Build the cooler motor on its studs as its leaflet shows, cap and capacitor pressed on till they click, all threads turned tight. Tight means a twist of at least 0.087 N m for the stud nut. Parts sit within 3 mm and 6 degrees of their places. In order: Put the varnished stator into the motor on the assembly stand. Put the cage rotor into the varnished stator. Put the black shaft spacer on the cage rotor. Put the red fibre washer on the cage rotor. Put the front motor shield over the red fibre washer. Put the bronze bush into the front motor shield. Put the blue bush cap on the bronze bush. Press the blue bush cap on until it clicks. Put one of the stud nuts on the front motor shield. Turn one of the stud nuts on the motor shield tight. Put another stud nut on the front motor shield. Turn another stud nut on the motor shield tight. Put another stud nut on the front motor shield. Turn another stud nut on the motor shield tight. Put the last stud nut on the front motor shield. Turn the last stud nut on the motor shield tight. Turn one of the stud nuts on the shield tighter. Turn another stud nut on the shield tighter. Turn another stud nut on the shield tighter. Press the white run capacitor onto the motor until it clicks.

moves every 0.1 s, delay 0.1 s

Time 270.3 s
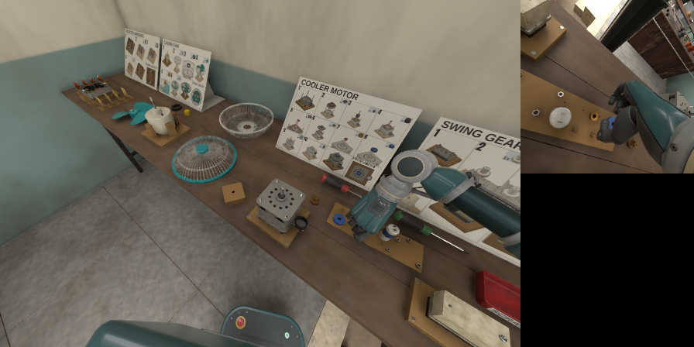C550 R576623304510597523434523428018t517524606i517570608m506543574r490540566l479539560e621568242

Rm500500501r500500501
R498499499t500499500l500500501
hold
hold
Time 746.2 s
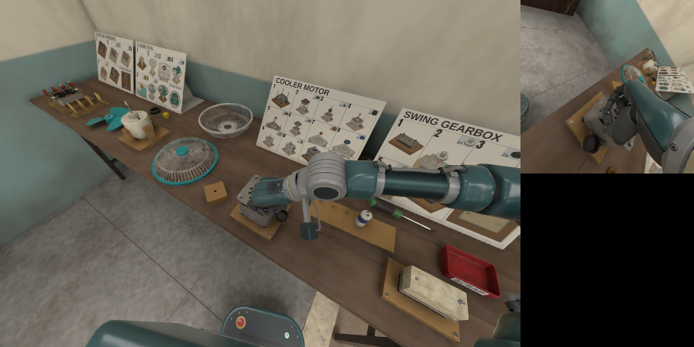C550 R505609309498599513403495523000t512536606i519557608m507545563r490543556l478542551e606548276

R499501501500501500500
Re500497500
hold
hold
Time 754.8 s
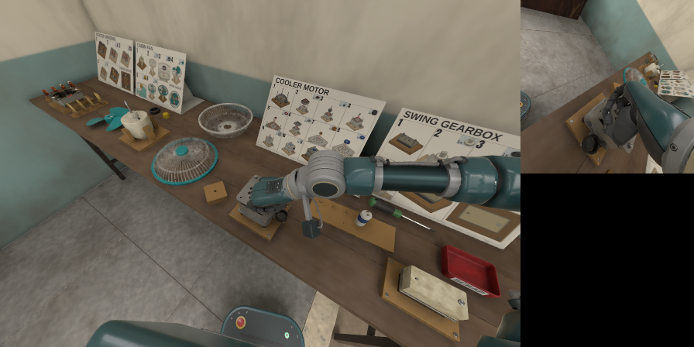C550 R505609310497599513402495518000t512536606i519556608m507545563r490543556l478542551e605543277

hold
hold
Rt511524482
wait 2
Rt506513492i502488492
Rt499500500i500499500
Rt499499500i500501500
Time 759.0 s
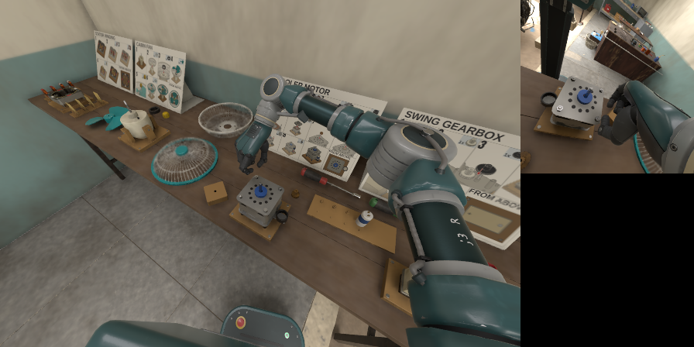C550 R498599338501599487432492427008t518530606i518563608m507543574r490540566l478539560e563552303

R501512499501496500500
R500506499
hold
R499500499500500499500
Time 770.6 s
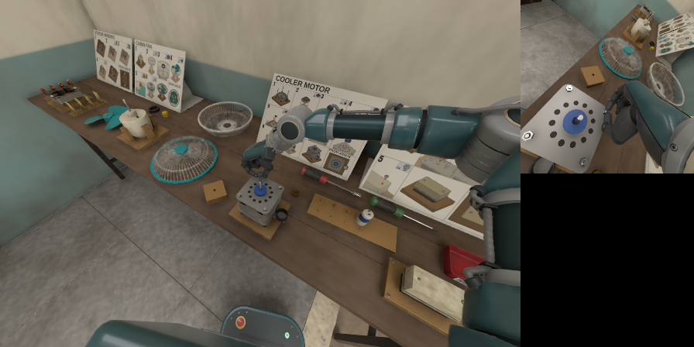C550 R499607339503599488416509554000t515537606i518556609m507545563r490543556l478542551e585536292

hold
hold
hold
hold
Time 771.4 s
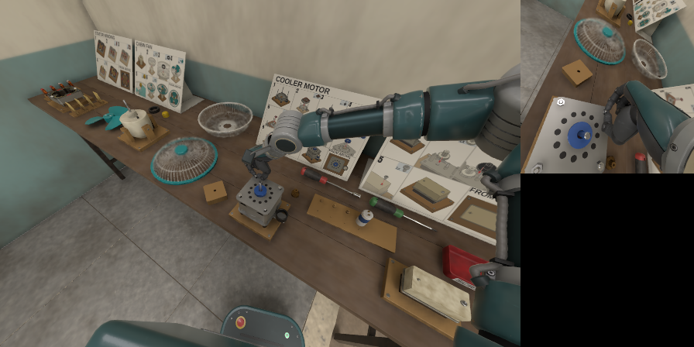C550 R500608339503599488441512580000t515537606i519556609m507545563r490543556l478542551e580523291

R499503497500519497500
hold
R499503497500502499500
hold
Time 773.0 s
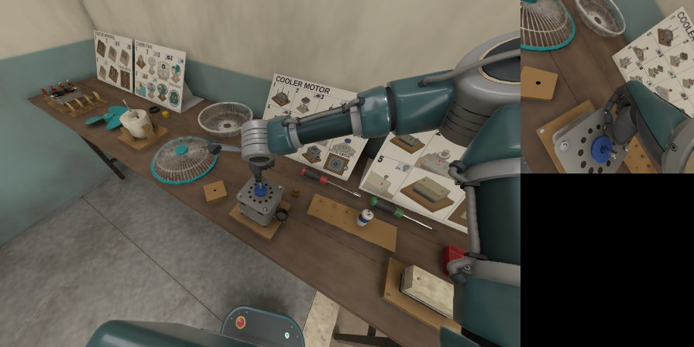C550 R500607339502599488507512599000t513537606i519556608m507545563r490543556l478542551e568521295

R498503497499498499500t500499500i500501500
R498503497499496500500t500498500
R498503497500492501500t500497500i500502500
R498503497499477503500t500497501i500503501
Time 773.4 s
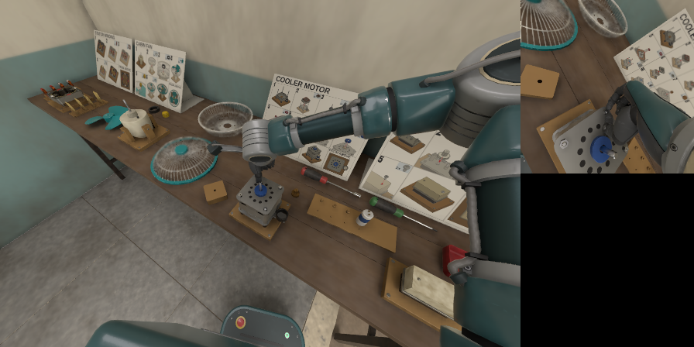C550 R500607338503599487504513599000t513536605i519557608m507545563r490543556l478542551e569521295

R498502498499463505500t501495501i499506501m500500502r500499501l500499501e528511492
R499502499499458506500t503497500i499506501m500499506r500499502
R498502499499459505500t503498500i498506501m500498507r500498506l501498505
R498501500499461505500t503500500m499499507r500499504l501499504
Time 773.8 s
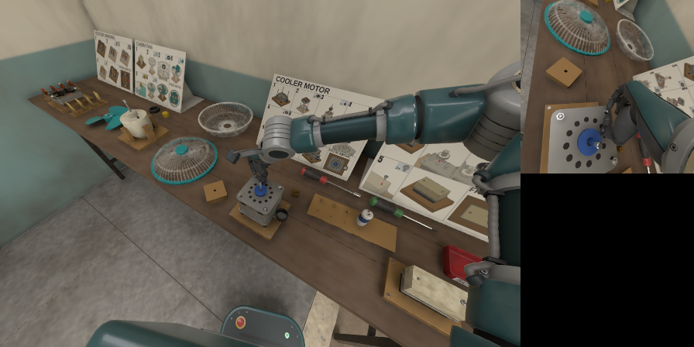C550 R500608338503599487454513588006t515531606i518561607m507544567r490542557l478541552e579525293

R498501500499463506500m499500505r500499506l501498504
R498500500499464506500r500499505l501499503e518548500
R498500500500462506500i500501501r500498503e512558502
R499500500499460506500i500499500m500500501r500500502l500500502
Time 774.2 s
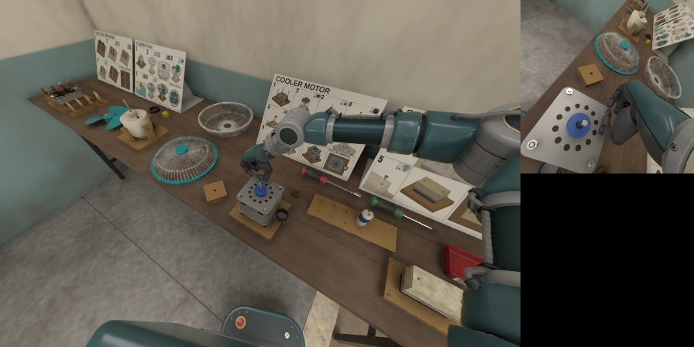C550 R499608338503599487414509551008t517531606i517565608m506543573r490540564l479538557e586538292

R499500500499457506500i500498500r500500501
R498499500499457506500i500497499l500500501
R498500499500471504500i501496499l501501501
R499500498500488502500i501495498
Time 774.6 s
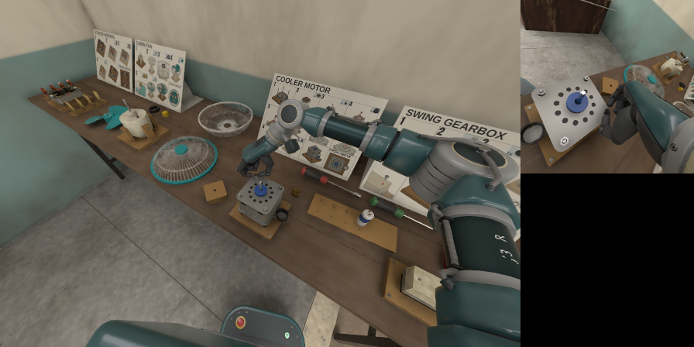C550 R499608338503599487400502494008t517531606i517566609m506543574r490540566l478538559e583555295

Ri501494498
Ri500498499
Ri500501500
hold
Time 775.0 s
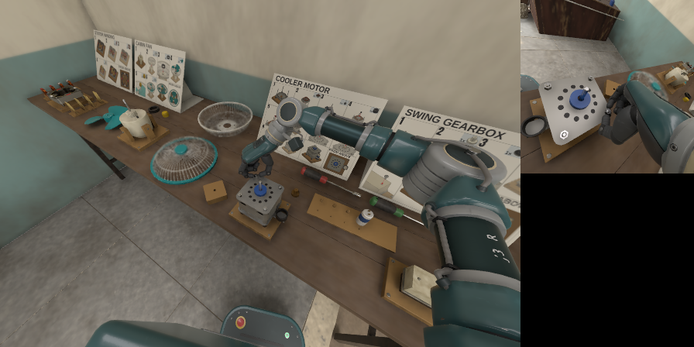C550 R499608338502599487401501489006t517532606i518561607m506543574r490540566l479539559e581556296

hold
R498500500
hold
R499500500
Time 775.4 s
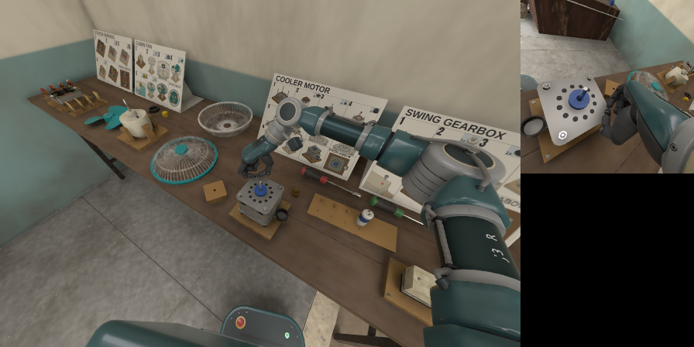C550 R499608339502599487401501489006t517532606i518563608m506543574r490540566l479539559e581556296

hold
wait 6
R499499498
R500499498
hold
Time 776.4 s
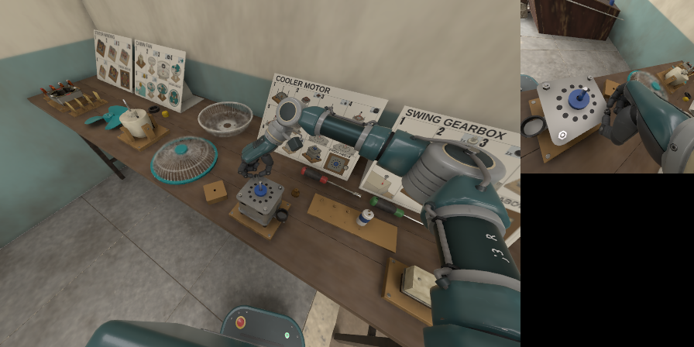C550 R499608338503599487401501489006t517532606i518563608m506543574r490540566l479539559e581556296

R499500499
hold
R498500499500502499500
R499500499500509498500
R500500499501516498500e509490496
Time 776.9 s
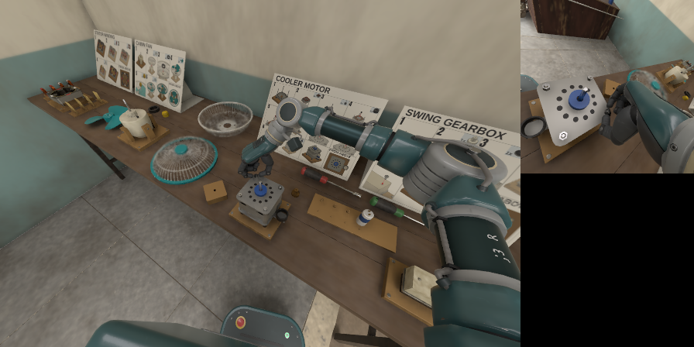C550 R499608338503599487400502492006t517532606i518563608m506543574r490540566l479539559e581556296

R500500499501517498500
R500500499501514498500
R498500499500509499500
hold
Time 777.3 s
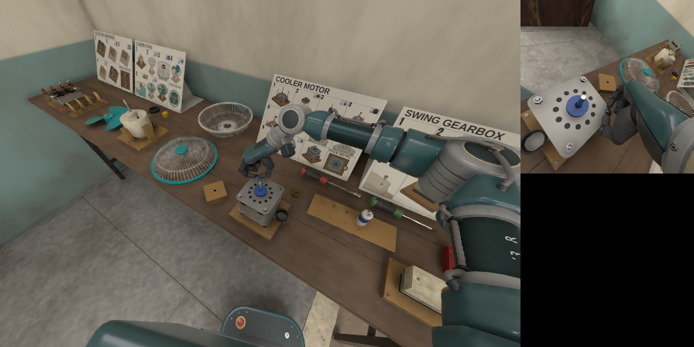C550 R499609338503599488401505514006t517532606i518563607m506543574r490540566l479539559e585553294

hold
hold
Rt500505500i500496500
hold
R499500499i500495500
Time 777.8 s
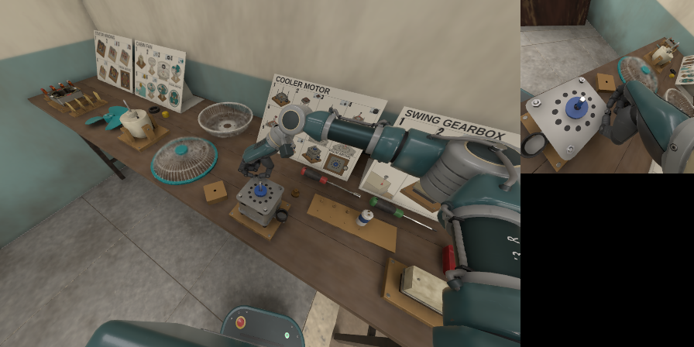C550 R499609338503599487401505515003t517534606i518561608m506543574r490540566l479539559e585553293

Ri500495500
Rt501496500i501495500
Rt501506496i501492496m500501499r500500499l500500499
Rt502516489i503485489m500500497r500500497l500500497
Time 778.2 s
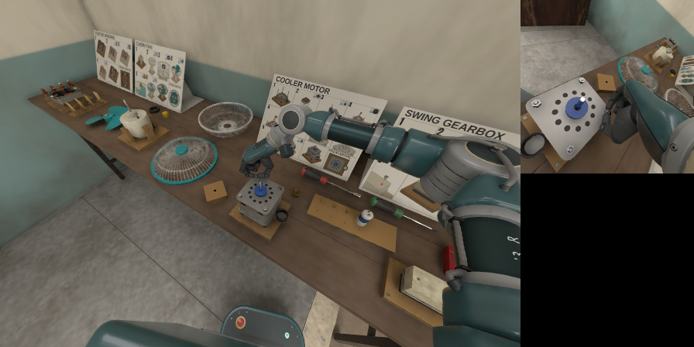C550 R499608338502599487401504515001t517534606i518557608m506543574r490540566l479539559e585553293

Rt503523485i505480483
Rm500500497r500500497l501500497
Rt503523485i505477483m500500497r500500497l501501498
Ri505477482m500500497l501501498
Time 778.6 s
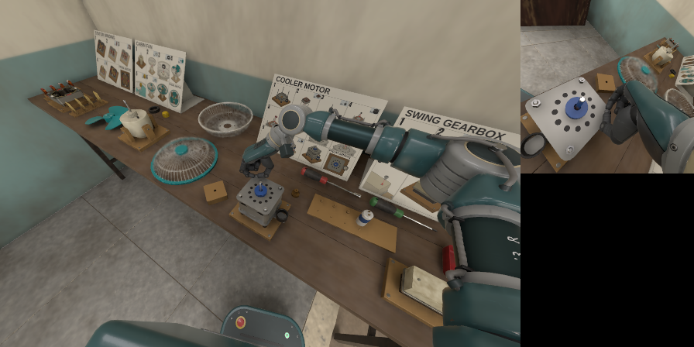C550 R499609338502599487401504515000t518536605i519557608m506543570r490540563l479539556e585553293

Rm500500497r500500497l500500498
Rt504523484m500500497l500500498
R500501499500504499500m500500497r500501497l500500498
R499501498500512498500
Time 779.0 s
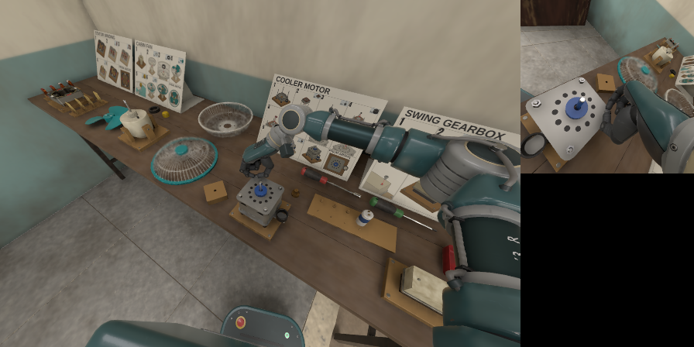C550 R499608338503599487401505516000t517537606i519557608m506543566r490540559l479540553e585553293

R499501498501518497500m500501498r500501498l500501498
R500501498501520497500
R500501498500516497500e502485498
Rm500501499r500501499l500501499
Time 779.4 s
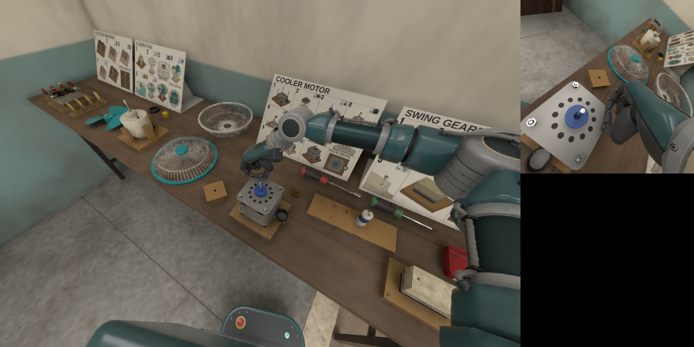C550 R499608338503599488408507539000t516537606i519557608m506544564r490541557l478541551e588548292

hold
R500501498500501500500
Rr499502499
hold
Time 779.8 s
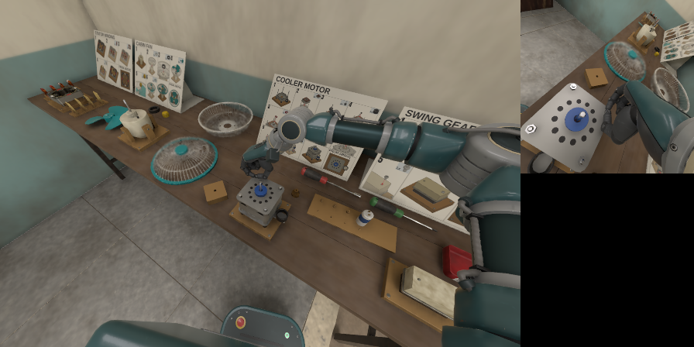C550 R499608338502599487410508543000t516537606i519557608m506545563r490542556l478542550e588546292

hold
R500501498500508498500
R500501499500516497500
R500501499501520497500
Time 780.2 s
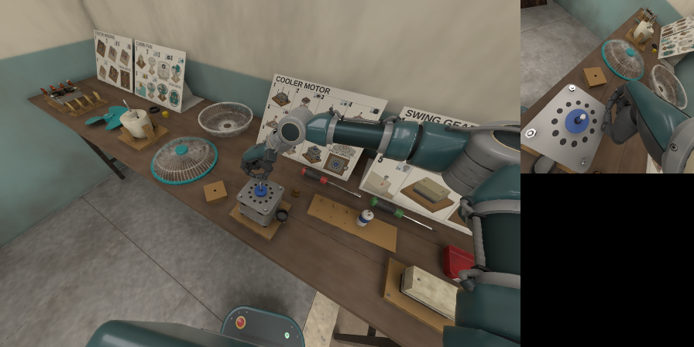C550 R499608338503599487413509549000t516537606i519557608m506545563r490543555l478542550e588545291

R500501498501520497500
R500501499500513498500
hold
hold
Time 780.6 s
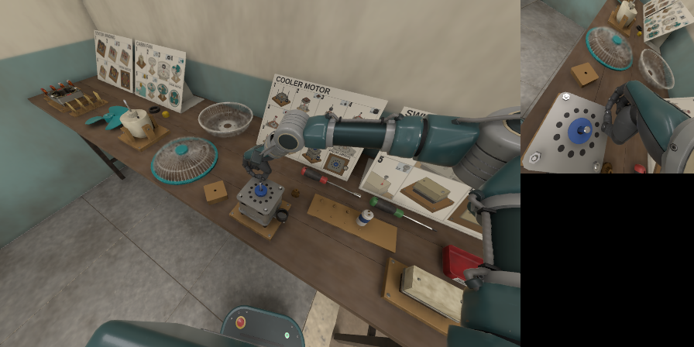C550 R499608338502599487426510567000t515537606i519557608m506545563r490543555l478542550e587539291

hold
R500502498500509498500
R500502498500517496500e492485502
R501502498500520496500
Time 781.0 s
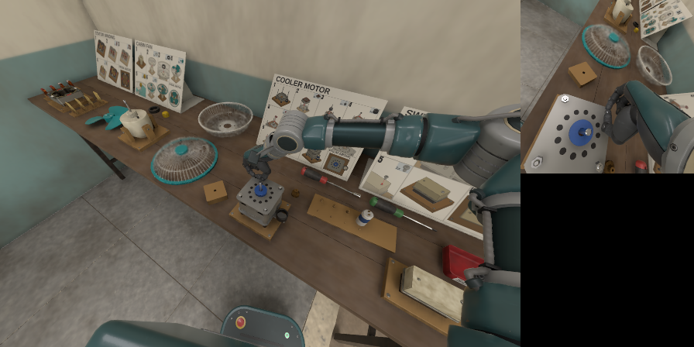C550 R499608338502599488432511573000t515537606i519558608m506545563r490543555l478542550e587538291

R501502498500519496500
R501502499500513498500t509523483
hold
R501502499500502499500
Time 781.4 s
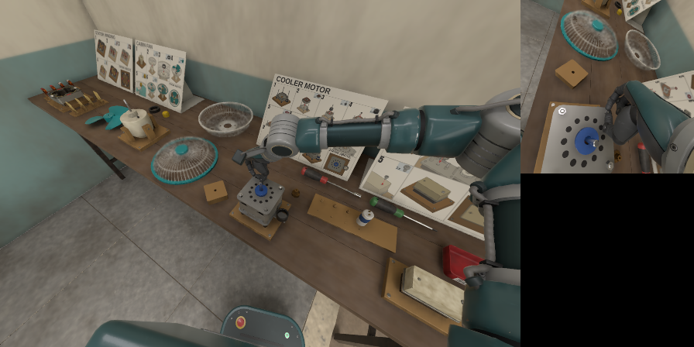C550 R499608338502599487449512585000t513537606i519557609m506545563r490543555l478542550e584533292

hold
hold
hold
hold
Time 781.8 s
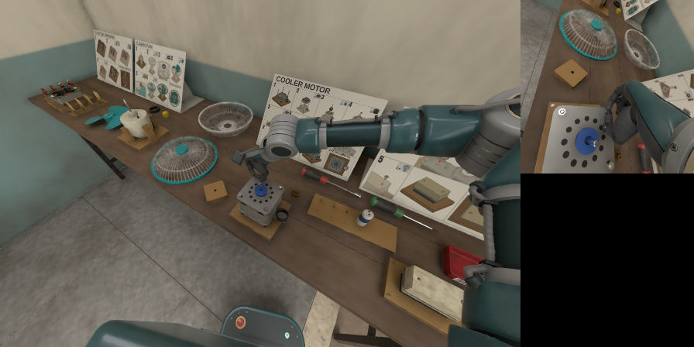C550 R499608338502599488449512585000t513537606i519557608m506545563r490543555l478542550e584533292

hold
hold
Rt510524482i505477482
Rt506513492i502487492
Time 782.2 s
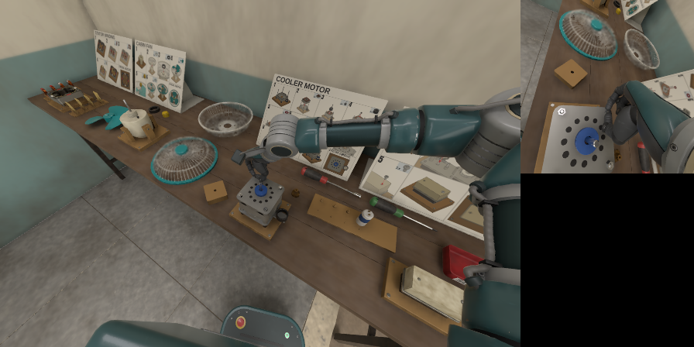C550 R499608338502599488449512585000t514537606i519557608m506545563r490543555l478542550e584533292

Rt499500500i500499500
Rt499499500i500501500
Rt499498500i500502500
Rt500497500i500503500
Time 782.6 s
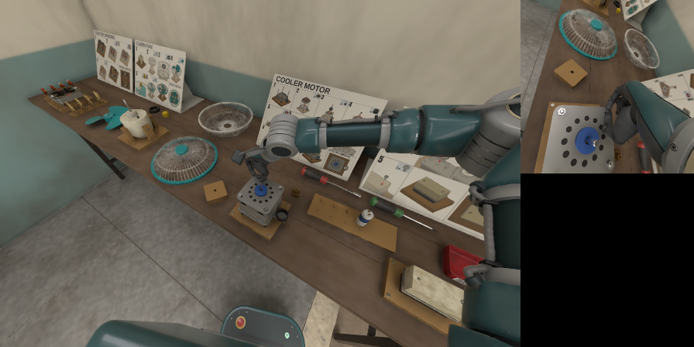C550 R499608338503599488450512586001t513536606i519558608m506545563r490543555l478542550e584533292

Rt500497500i500503500
Rt502496500i499505500m500499504r500498504l500498503
Rt503498500m500500506l500499503
R499501499t503499500i498505501m500500506r500498507l501498506
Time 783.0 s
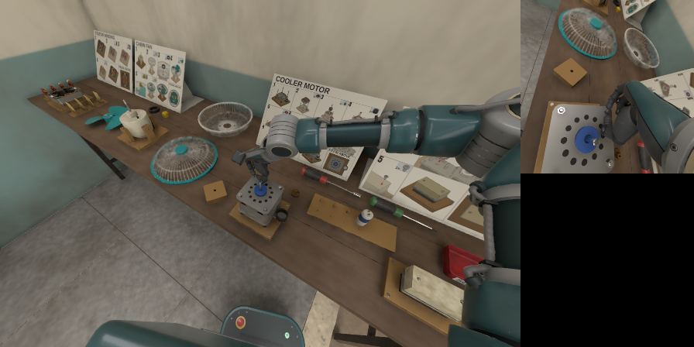C550 R500608338503599488450512586006t514532606i519561607m506544565r490542557l478541552e584533292

Rm500500506r500500504l501499503
Rt501500500m500499505r500500504
Rm500500502l500500502
Rm500500502r500500502l500500503
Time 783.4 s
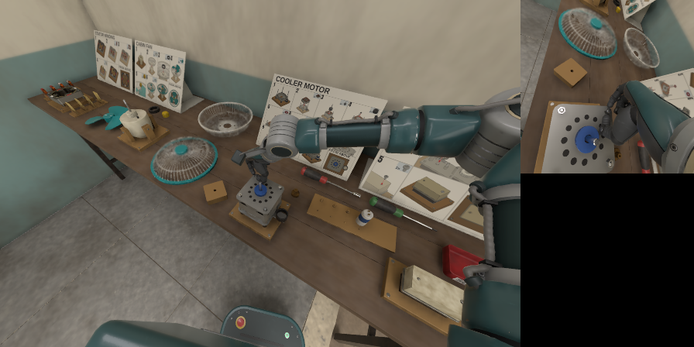C550 R500608338503599487450512586007t517532606i518564607m506544572r490541563l478540556e584533292

Ri499501502m500500502r500500502l500500502
R499501499l501500502
Rr500499501
Ri499500502
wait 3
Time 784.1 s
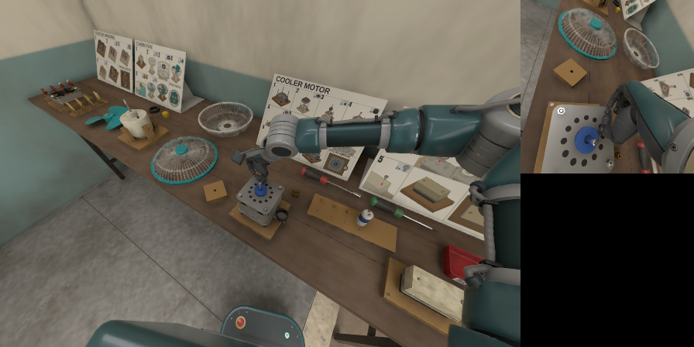C550 R500608338503599488450512586007t517531606i518563608m506544574r490540566l479539559e584533292

R499500498
R499497498
R499490498
R499482499i500499499
R501469500500499500500
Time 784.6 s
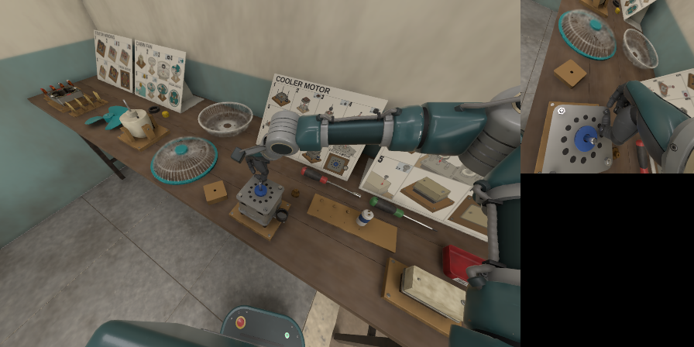C550 R500605338503599487450512586007t517531606i517564610m506544574r490540566l479539559e584532292

R505460501500497500500e506481490
R517458503500492501500i500499499
R525464505500487502500
R520479504499490501500
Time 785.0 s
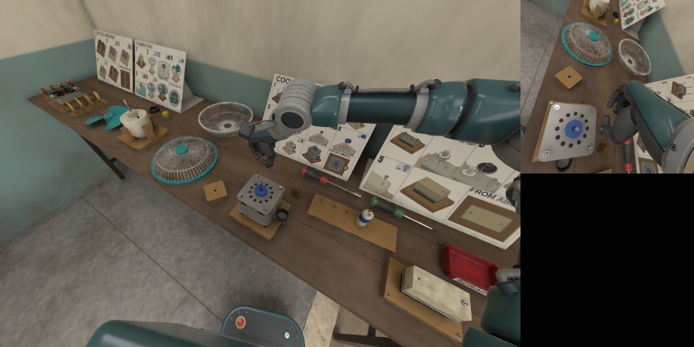C550 R505589339503599488443512581007t517531606i518563608m506544574r490540566l479539559e588526287

hold
hold
hold
hold
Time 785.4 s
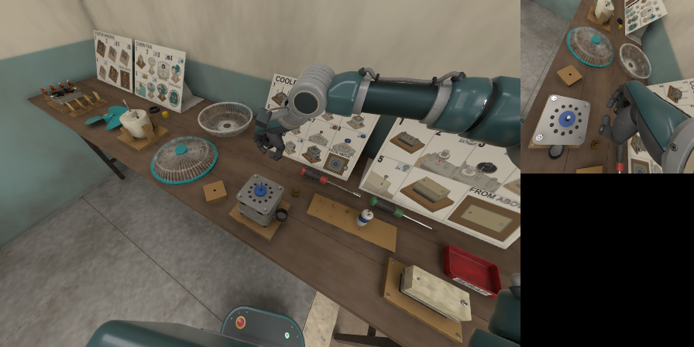C550 R508586340503599487438512578007t517531606i518563608m506544574r490540566l479539559e592526285

hold
Re503508501
Re505523504
Re506532505
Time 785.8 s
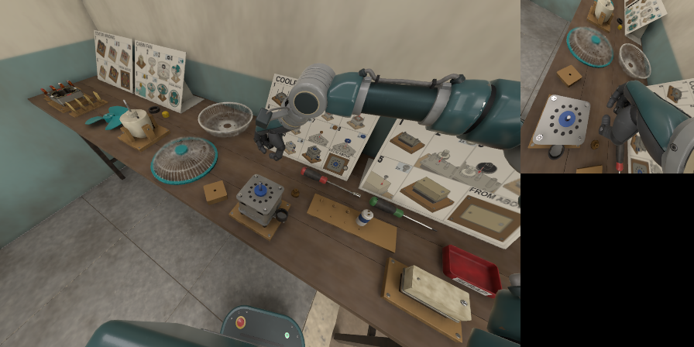C550 R508586340503599487438512578007t517531606i518563608m506544574r490540566l479539559e592528285

R499500499e504537506
Re501537506
R499499499e500538505
R498499500501500500500e498538505
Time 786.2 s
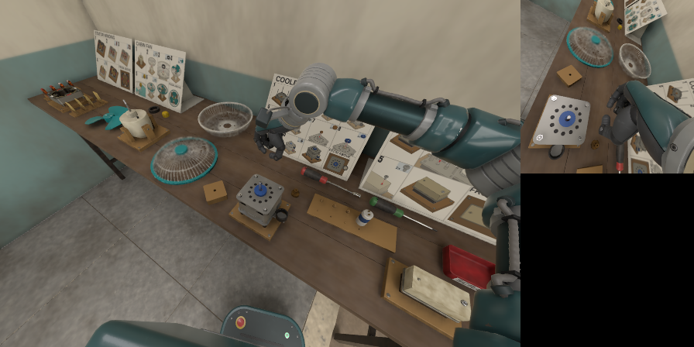C550 R508586340503599487438512578007t517531606i518563608m506544574r490540566l479539559e593542287

hold
hold
R499499499
hold
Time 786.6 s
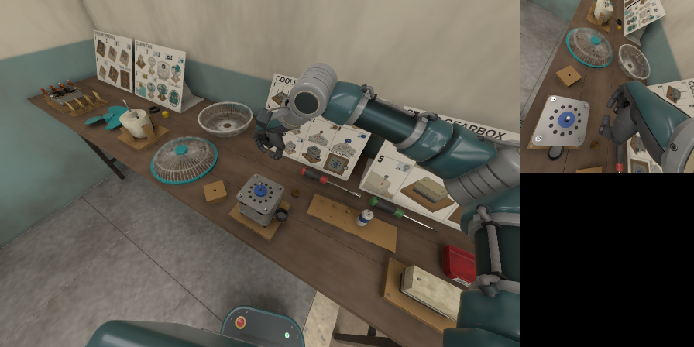C550 R508586340503599488438512578007t517531606i518563608m506544574r490540566l479539559e593551288

Re487553505
hold
hold
hold
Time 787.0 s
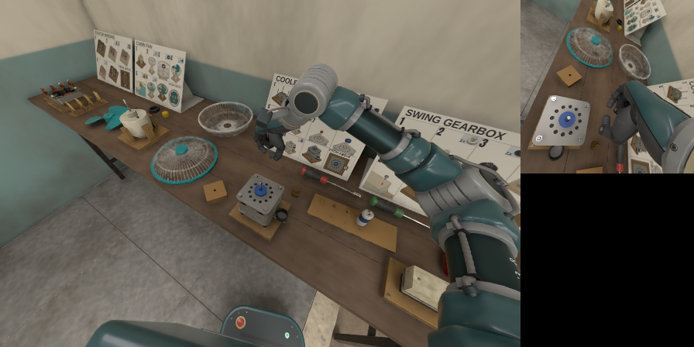C550 R508586340503599487438512578007t517531606i518563608m506544574r490540566l479539559e589564290

hold
Rt501498503i500502504m500500502
Rt501489513i498514514m499502518
Rt501475518i502529517m498522541
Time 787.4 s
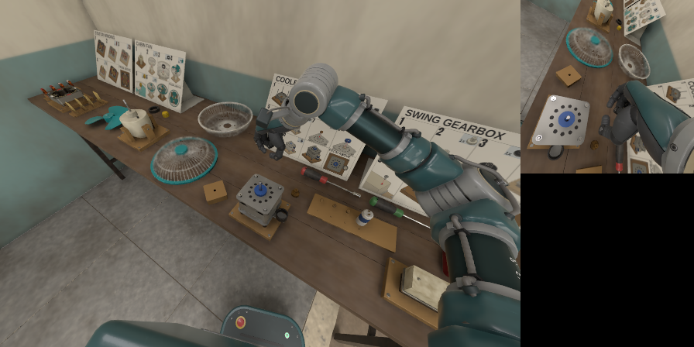C550 R508586340503599488438512578009t517530608i517565611m506543576r490540566l479539559e589564290

Rt500464513i503536510m499545546
Rt498470505i507526502m499554530
Rt497482499i505510499m502541510
Rt498492498i503505499m502523500
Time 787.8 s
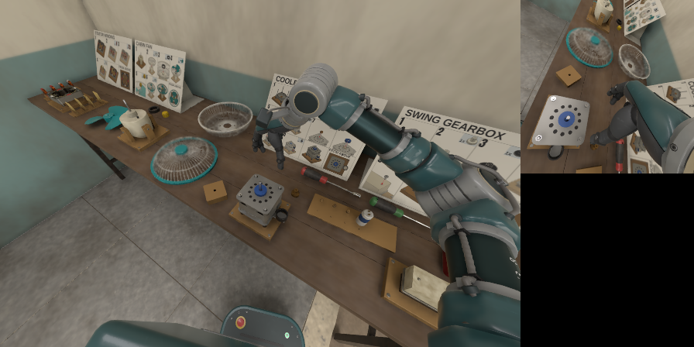C550 R508586340503599487438512578089t517493624i522603625m504591626r490540566l479539559e589564290

Rm502510500
hold
Rt500501501i500498501m500499500
R508499495505499501500t500512502i500489502m500492500
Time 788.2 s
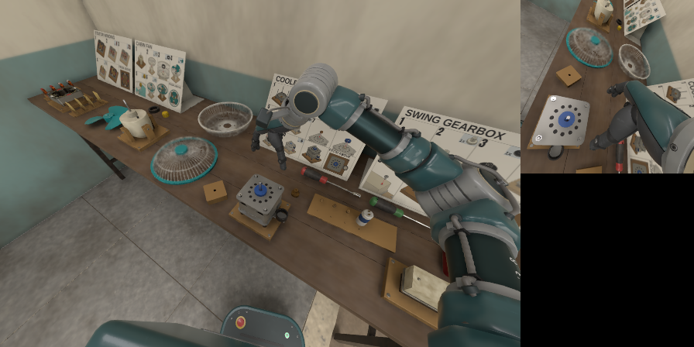C550 R508586340503599487438512578096t515488623i523606624m507607625r490540566l479539559e589564290

R521499488513496502500t500517502i500485502m500488500
R536499481520494503500i500488500m500488500
R546500476524493503500t500510499i500491499m500488500
R549501475523492502500t499509499i500491499m500488500
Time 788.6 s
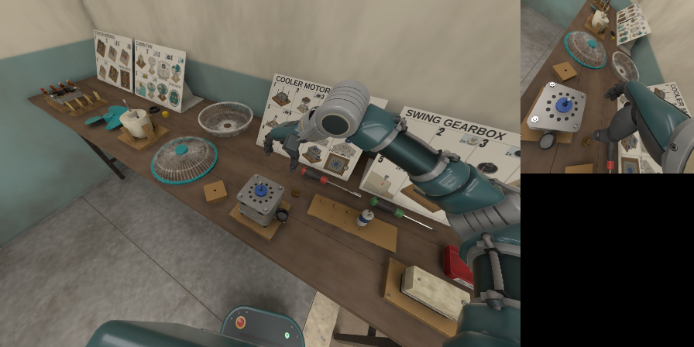C550 R519585335500600509433493574072t516505625i523591626m507594625r490540566l479539559e600567280

R549503476517492499500t499512500i501489500m500488500
R548506478510492496500t500506500i501494500m500489500
R548507479504492494500t500504500i500495500m500495500
R547509479500492494500t500498500i500499500m500499500
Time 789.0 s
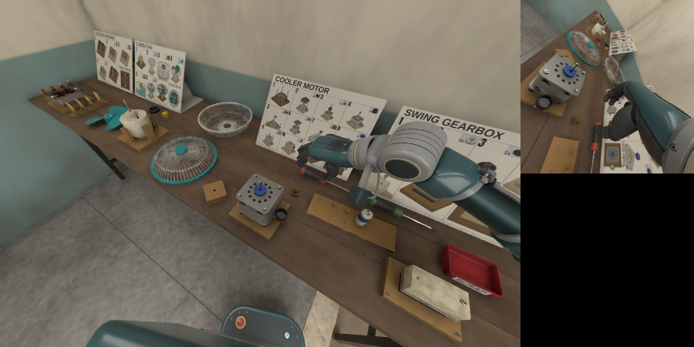C550 R540587326501595531424480562049t515515624i524580625m506579625r490540566l479539559e618569251

R547511480498493494500t500505500i499496500m500498500
R547514480497493493500t500501500i500497500
R547516480497493493500t500505500m500497500
R545520481496493494500t501512498i500493499m500493498r500500498l500500498
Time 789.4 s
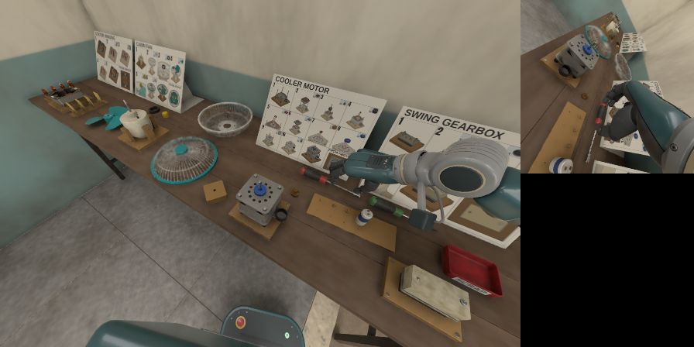C550 R561592317506596529417489554044t515517624i524576625m506577625r490540566l479539559e625562229

R544523482495493494500t500499500i500500501m499500500r500500501l500499500
R537524485496494495500t500496500i500501500m500502500r500500501l500500501
R527522489498496497500i500503500
R516518493499497498500
